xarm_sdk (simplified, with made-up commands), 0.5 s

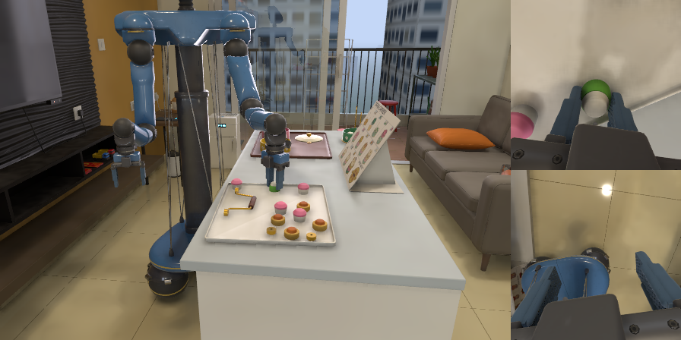R 452 -271 807, 5 0 -100, 0 -100 0, 94. L 682 269 848, 0 0 -100, -82 -57 0, 35. Base. Camera 1931 -21 1361, -93 16 -34, 18 98 -1
right.set_servo_cartesian([451.7, -271.0, 807.3, 179.9, -2.8, 0.1])
right.set_gripper_position(850)
left.set_servo_cartesian([682.2, 268.7, 848.2, 179.8, 0.2, -55.2])
left.set_gripper_position(317)
base.move(0.0, 0.0, 0.0)

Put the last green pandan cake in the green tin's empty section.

right.set_servo_cartesian([451.9, -271.0, 807.3, 179.9, -2.9, 0.1])
left.set_servo_cartesian([682.5, 269.2, 874.2, 179.8, 0.2, -55.1])
left.set_gripper_position(291)
base.move(0.1, 0.0, 0.0)
